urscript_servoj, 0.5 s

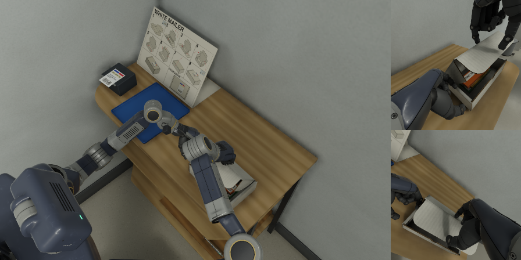R joints 19 108 -81 81 75 -87 65, 557 -32 1028, -3 0 -100, 100 -4 -3, 31, tips 15 15 125, 15 78 125, 6 44 75, -10 40 66, -21 39 60. L joints 30 58 -41 82 68 -84 10, 561 96 931, -19 -43 -88, -89 46 -3, 27, tips 15 -17 124, 15 -76 125, 6 -43 75, -10 -40 66, -21 -39 59. Torso joints 476. Base. Camera 94 -414 2019, 41 43 -80, 73 -68 0
servoj([0.3270, 1.8879, -1.4172, 1.4159, 1.3069, -1.5109, 1.1405]) # right
rq_move(173) # right
set_thumb([0.015, 0.015, 0.125]) # right
set_index([0.015, 0.078, 0.125]) # right
set_middle([0.006, 0.044, 0.075]) # right
set_ring([-0.010, 0.040, 0.066]) # right
set_little([-0.021, 0.039, 0.060]) # right
servoj([0.5316, 1.0073, -0.7115, 1.4269, 1.1953, -1.4743, 0.1669]) # left
rq_move(183) # left
set_thumb([0.015, -0.017, 0.124]) # left
set_index([0.015, -0.076, 0.125]) # left
set_middle([0.006, -0.043, 0.075]) # left
set_ring([-0.010, -0.040, 0.066]) # left
set_little([-0.021, -0.039, 0.059]) # left
set_torso([0.476])
set_base([0.000, 0.000, 0.0000])

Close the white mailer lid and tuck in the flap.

servoj([0.3649, 1.8218, -1.5110, 1.5713, 1.1047, -1.3986, 1.2974]) # right
set_index([0.014, 0.079, 0.125]) # right
set_little([-0.021, 0.039, 0.059]) # right
servoj([0.5243, 1.0064, -0.7223, 1.4060, 1.1880, -1.4818, 0.1668]) # left
rq_move(173) # left
set_thumb([0.015, -0.018, 0.124]) # left
set_index([0.013, -0.084, 0.125]) # left
set_torso([0.475])
set_base([0.000, 0.000, 0.0002])
